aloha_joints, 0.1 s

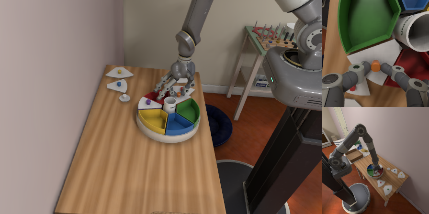R joints 11 47 -8 122 22 15 -67, 463 -132 106, 0 0 -100, 93 38 -1, 18, tips 0 -21 176, 30 108 169, 0 20 178, -30 109 169. Torso joints 917. Camera 493 829 812, 4 -76 -65, -99 -13 9
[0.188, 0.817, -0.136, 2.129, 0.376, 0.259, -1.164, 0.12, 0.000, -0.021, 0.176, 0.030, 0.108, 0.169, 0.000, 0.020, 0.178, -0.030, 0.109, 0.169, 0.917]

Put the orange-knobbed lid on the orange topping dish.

[0.191, 0.820, -0.132, 2.129, 0.378, 0.253, -1.164, 0.15, 0.000, -0.023, 0.176, 0.030, 0.108, 0.169, 0.000, 0.023, 0.178, -0.030, 0.108, 0.170, 0.917]
